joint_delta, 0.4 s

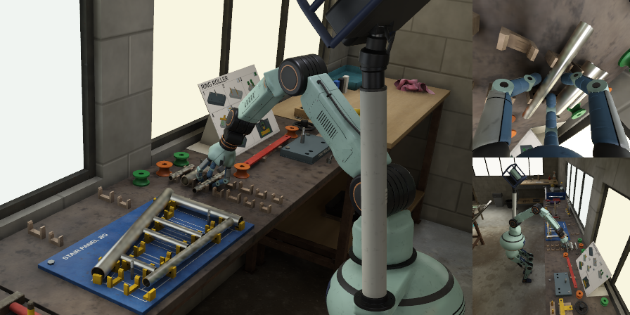R joints 24 41 86 31 25 -49, 602 -231 848, 41 0 -91, 91 0 41, 37, tips 0 -27 147, 23 14 146, -23 13 147. Torso joints 239. Base. Camera -382 1378 1707, 45 -81 -38, -86 -51 7

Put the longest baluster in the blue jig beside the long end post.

R500500501501499499478t500512500i490494500m510494500 B500500500
